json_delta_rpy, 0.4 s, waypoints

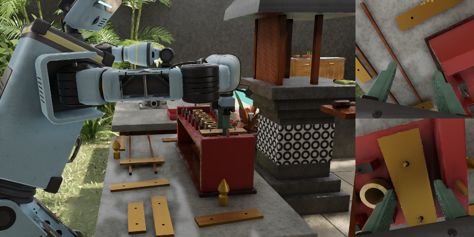R 547 -258 208, 0 1 -100, -36 -93 -1, 57. L 618 297 240, 0 -1 -100, 50 -86 1, 53. Base. Camera -147 -1200 506, 47 86 -22, 88 -48 -1

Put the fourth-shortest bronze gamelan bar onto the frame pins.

{"right": {"position": {"x": 0.3, "y": 0.1, "z": 7.6}, "rotation": {"roll": -0.4, "pitch": 0.1, "yaw": 0.0}, "grip": 0.57}, "left": {"position": {"x": 0.0, "y": -0.1, "z": -0.2}, "rotation": {"roll": -0.3, "pitch": 0.2, "yaw": 0.0}}, "base": {"forward": -0.1, "left": -0.1, "turn_left": 0.0}}
